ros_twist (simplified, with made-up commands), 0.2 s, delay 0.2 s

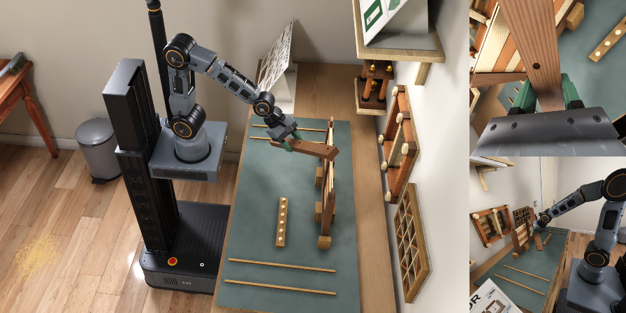R 475 -98 219, 60 -20 -78, -63 -72 -30, 44. Base. Camera 459 -1241 1322, -12 69 -72, 99 14 -3

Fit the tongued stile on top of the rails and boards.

twist: {linear: {x: 0.009, y: -0.128, z: 0.154}, angular: {x: -1.54, y: -0.45, z: 0.86}}
gripper: {position: 0.035}
cmd_vel: {linear: {x: 0.000, y: 0.000}, angular: {z: 0.00}}
